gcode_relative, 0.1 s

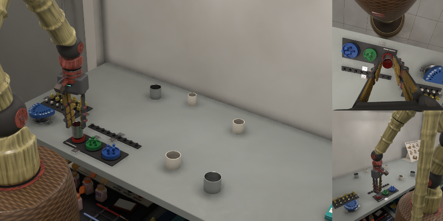R 380 81 81, -1 -1 -100, -23 97 0, 37. Base. Camera -763 -1096 1063, 71 50 -50, 58 -82 0

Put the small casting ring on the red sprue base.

G91 G1 X0.1 Y0.1 Z-1.0 A0.0 B0.0 C0.0 S30.7
